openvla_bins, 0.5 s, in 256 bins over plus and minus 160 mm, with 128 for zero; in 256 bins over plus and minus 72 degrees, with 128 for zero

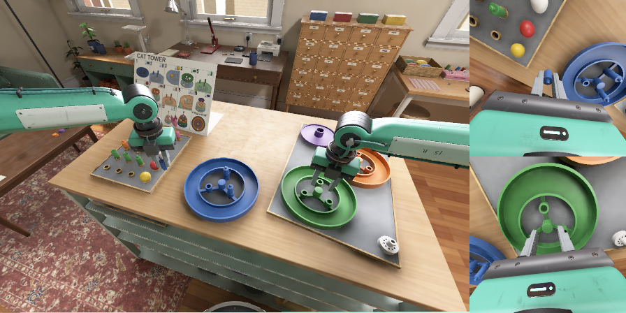R 272 85 595, -1 70 72, 90 32 -30, 42. L -225 19 602, -1 69 72, 100 -6 7, 17. Base. Camera 556, 0 -70 -71

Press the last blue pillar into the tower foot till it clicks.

128 128 128 128 128 128 96 213 148 121 129 132 133 1 128 128 128
